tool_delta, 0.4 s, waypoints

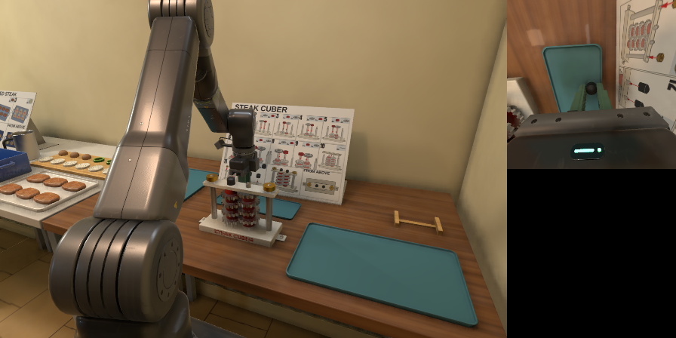R -33 420 871, 0 100 0, 39 0 92, 20. Base. Camera 443, 0 37 93, 100 1 0

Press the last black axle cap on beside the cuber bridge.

R486472430500500500490 B500500500
